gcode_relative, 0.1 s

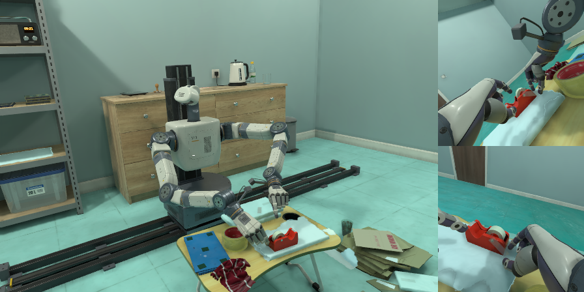R 790 -91 316, 21 43 -88, 98 -12 17, 11, tips 15 28 124, 16 65 125, 6 44 74, -10 40 66, -21 39 60. L 732 23 364, 51 -32 -80, -68 43 -60, 12, tips 14 -43 123, 21 -93 125, 6 -45 62, -10 -43 56, -22 -42 51. Base. Camera 1568 -718 978, -83 48 -27, 51 86 -5

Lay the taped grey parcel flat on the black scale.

T1 G91 G1 X-0.3 Y0.9 Z-1.2 A0.0 B0.0 C0.0 S10.7
T2 G91 G1 X0.0 Y0.0 Z0.0 A0.0 B0.0 C0.0 S12.1
